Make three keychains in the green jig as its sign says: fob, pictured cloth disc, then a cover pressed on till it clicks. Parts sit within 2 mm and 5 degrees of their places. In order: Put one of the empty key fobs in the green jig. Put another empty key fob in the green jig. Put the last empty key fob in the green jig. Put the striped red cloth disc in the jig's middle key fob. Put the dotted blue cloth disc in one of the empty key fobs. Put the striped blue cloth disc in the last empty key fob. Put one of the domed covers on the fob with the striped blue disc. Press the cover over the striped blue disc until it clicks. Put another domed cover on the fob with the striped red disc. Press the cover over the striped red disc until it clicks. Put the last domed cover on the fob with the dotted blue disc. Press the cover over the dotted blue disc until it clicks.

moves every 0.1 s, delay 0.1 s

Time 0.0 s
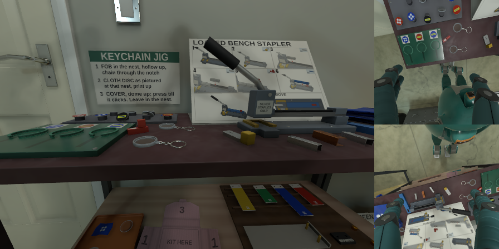C515 R541441284500600500401500516126t500425646i512574647m488574647e602409251 L456457304501600500599499483126t500575645i512426647m488426647e391422275 E510515

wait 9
Rt500501500i500499500m500499500
Rt500509500i500491500m500491500
Rt500512500i500488500m500488500
Rt500511500i500489500m500489500
Rt500508499i500490499m500490499
Rt500506500i500489500m500489500
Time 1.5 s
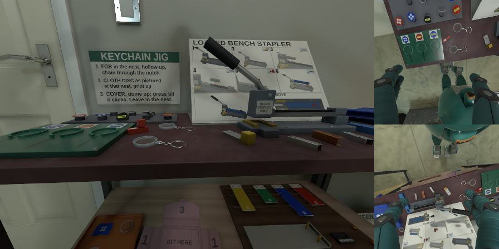C515 R541441284500600500401500516108t500436646i512562647m488562647e602409251 L456457304501600500599499483126t500575645i512426647m488426647e391422275 E510515

Rt500506500i500489500m500489500
Rt500506500i500488500m500488500
Rt500507500i500489496m500489496
Rt500508499i500489491m500489491
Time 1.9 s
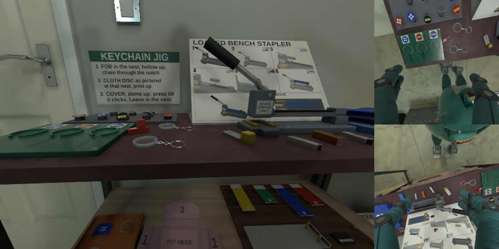C515 R541441284500600500401500516088t500444646i512549647m488549647e602409251 L456457304501600500599499483126t500575645i512426647m488426647e391422275 E510515

Rt500508500i500488486m500488486
Rt500509497i500495493m500495493
Rt500509493i500496493m500496493
Rt500509490
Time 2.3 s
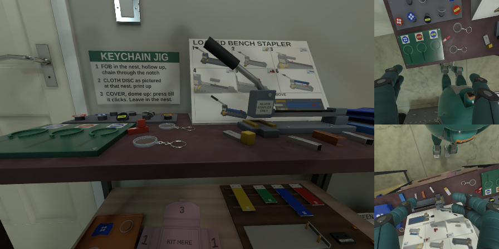C515 R541441284500600500401500516064t500454645i512534635m488534635e602409251 L456457304501600500599499483126t500575645i512426647m488426647e391422275 E510515

Rt500508489
Rt500504494
Rt500503496
Rt500502500i500499500m500499500
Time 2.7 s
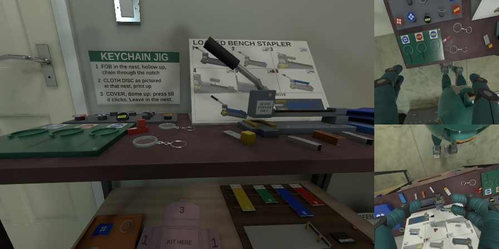C515 R541441284500600500401500516051t500465633i512533632m488533632e602409251 L456457304501600500599499483126t500575645i512426647m488426647e391422275 E510515

Rt500502502i500497499m500497499
Rt500501498i500500499m500500499
Ri500501500m500501500
hold
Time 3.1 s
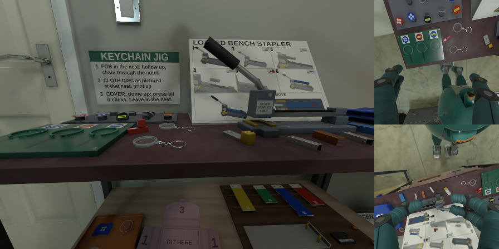C515 R541441284500600500401500516048t500467631i512532631m488532631e602409251 L456457304501600500599499483126t500575645i512426647m488426647e391422275 E510515

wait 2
B500497502
B501493506
B502488511
B503483515
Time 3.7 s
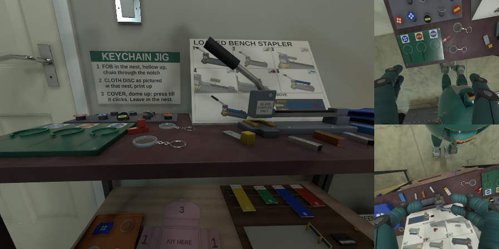C515 R541440285500600500401500516049t500467630i512533631m488533631e602409251 L456457304501600500599499484126t500575645i512426647m488426647e391422275 E510515

B503478518
B504475521
B504472525
B505469527
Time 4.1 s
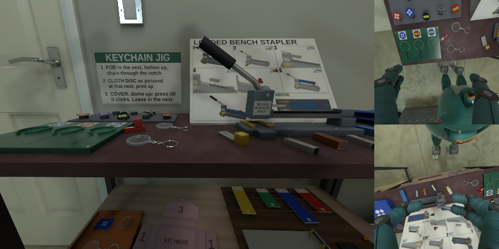C515 R536441287500600500401500516049t500467630i512533631m488533631e596409252 L451457307501600500599499483126t500575645i512426647m488426647e385422279 E510515

B506466529
B506464531
B506463532
B506462532
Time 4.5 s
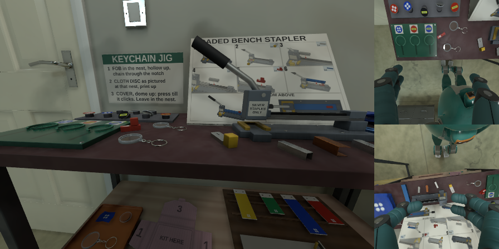C515 R541440284500600500401500515049t500467630i512533631m488533631e601408249 L455456303501600500599499484126t500575645i512426647m488426647e389421275 E510515

B506462532
B506464532
B506465531
B506467529
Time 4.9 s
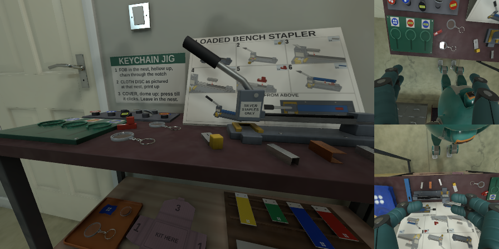C514 R541441287500600500401500515049t500467630i512533631m488533631e601410252 L455457305501600500599499485126t500575645i512426647m488426647e389423277 E510515

B505469527
B504472524
B503476521
B503480517
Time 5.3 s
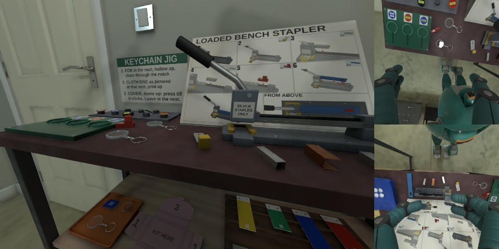C515 R544442286500600500401500514049t500467630i512533631m488533631e604410253 L458458304501600500599499486126t500575645i512426647m488426647e392423275 E510515

B503484514
B502489510
B501494506
hold
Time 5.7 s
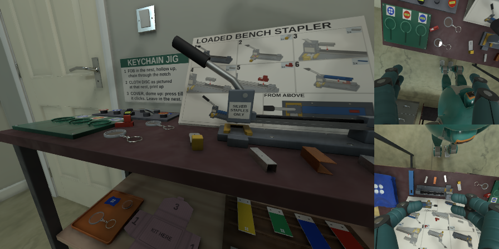C514 R541440285500600500401500516049t500467630i512533631m488533631e601409251 L456456305501600500599499483126t500575645i512426647m488426647e390422276 E510515

hold
hold
hold
hold
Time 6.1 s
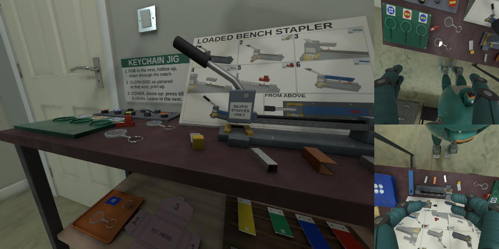C514 R535440286500600500401500515049t500467630i512533631m488533631e597408253 L450456306501600500599499484126t500575645i512426647m488426647e385421276 E510515

R505503501
R512507502e510510502
R523512505e519518501
R534518508
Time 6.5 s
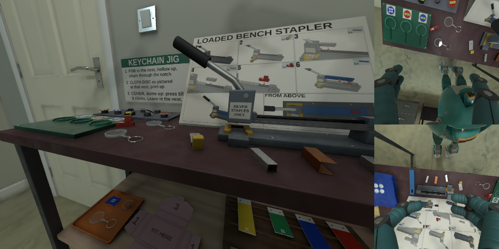C514 R539442287500600501401500515049t500467630i512533631m488533631e599410253 L450456306501600500599499484126t500575645i512426647m488426647e385421276 E510515

R544523510
R549526510
R551527510
R551527511500499499500e525520478
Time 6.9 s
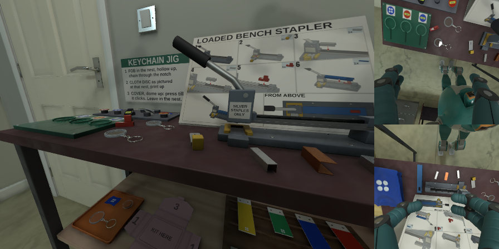C514 R563452290500600500401499516049t500467630i512533631m488533631e616421248 L456456305501600500599499483126t500575645i512426647m488426647e390422276 E510515

R551528511e521517477
R551527511
R551527512
R551528512
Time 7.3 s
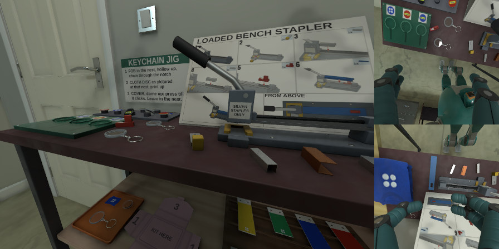C514 R580463297500600500401500514049t500467630i512533631m488533631e620429241 L450456306501600500599499484126t500575645i512426647m488426647e385421276 E510515

R549529513
R548529514
R545530517501501499500
R543531519501502499500
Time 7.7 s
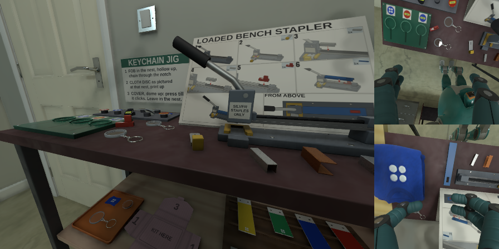C514 R600476303500600500401500515049t500467630i512533631m488533631e625436236 L450456306501600500599499484126t500575645i512426647m488426647e385421276 E510515

R540532521500503500500e500504505
R537532522500503500500e499506511
R534532525501503499500
R531534527501504499500
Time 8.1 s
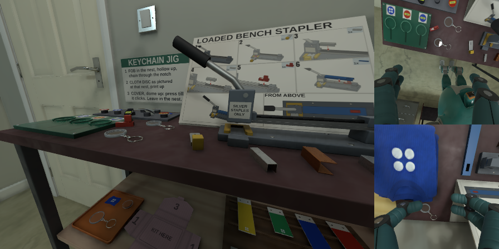C514 R623490311499600500402499520049t500467630i512533631m488533631e631440236 L455456305501600500599499483126t500575645i512426647m488426647e390422276 E510515

R529533528501505499500
R527533528501505500500
R524531527500504500500
R522529525500504499500
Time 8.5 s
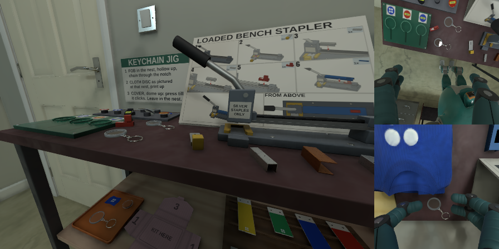C514 R635504323499600500404499526049t500467630i512533631m488533631e629445247 L456456305501600500599499483126t500575645i512426647m488426647e390422276 E510515

R517524520501503499500
R513519514501502499500
R508513508
R503509504500501500500
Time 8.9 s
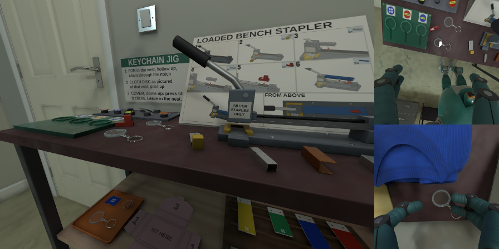C514 R642514330500600500405500530049t500467630i512533631m488533631e625451257 L456456305501600500599499483126t500575645i512426647m488426647e390422276 E510515

R500505502
hold
R500500500
hold
hold
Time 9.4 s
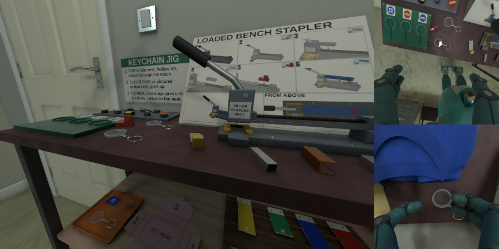C514 R643516331500600500405500531049t500467630i512533631m488533631e624453259 L456456305501600500599499483126t500575645i512426647m488426647e390422276 E510515

hold
R499498499500507500500
R498497498501515500500
R497496497501526500500e502494496
R497495497500534500500e500492496 Le499496498
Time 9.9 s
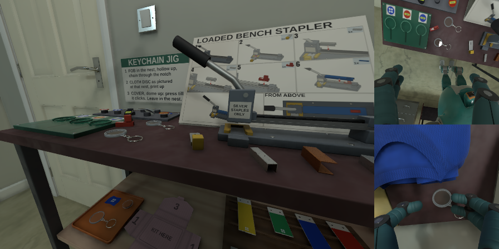C514 R642515331500600501409499541049t500467630i512533631m488533631e625453258 L456456305501600500599499483126t500575645i512426647m488426647e390422276 E510515

R497494497500538500500e500493496
R496496496500539500500e502496494
R497494497501539500500e502495495
R497495498501539500500e501495497
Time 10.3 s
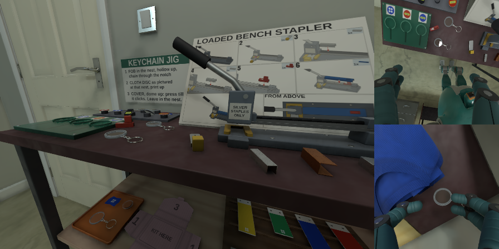C514 R635513332500600501441499581049t500467630i512533631m488533631e620450258 L450456306501600500599499484126t500575645i512426647m488426647e385421276 E510515

R498496498501539500500e501495497
R498496499502539501500e502496497
R499499500502539501500e501497497
R499500501501539501500
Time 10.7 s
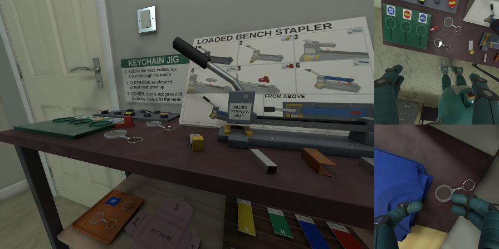C514 R634511331500600503495497600049t500467630i512533631m488533631e620448256 L450456305501600500599499484126t500575645i512426647m488426647e385421276 E510515

R499498502502539501500
R500500503503539502500
R501501504503539502500e499497499
R502502504503539502500
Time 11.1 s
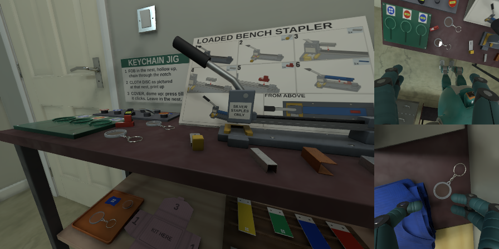C514 R634511332500600505551496586049t500467630i512533631m488533631e621447256 L450456305501600500599499484126t500575645i512426647m488426647e385421276 E510515

R502501505503539502500
R502501505503539503500
R502505505503539503500
R502508505503537503500e499499502
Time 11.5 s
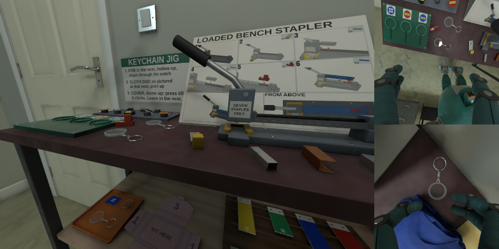C514 R640511332500600509590496543049t500467630i512533631m488533631e626447254 L456456305501600500599499483126t500575645i512426647m488426647e390421276 E510515

R501512505503531503500
R501515505502524502500
R501515503501515501500
R501510502501507500500
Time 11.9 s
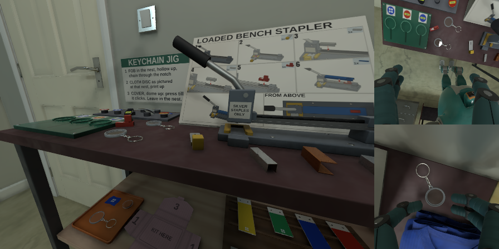C514 R641516334501599512600500498049t500467630i512533631m488533631e625448255 L456456305501600500599499483126t500575645i512426647m488426647e390422276 E510515

R500505500500503500500
hold
hold
hold
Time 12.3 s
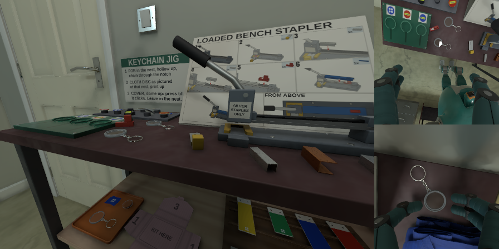C514 R641519334501599512600500491049t500467630i512533631m488533631e625449255 L456456305501600500599499483126t500575645i512426647m488426647e390422276 E510515

hold
R498502499500502500500
R497505498500504500500
R498508498
R500510498
R500509499
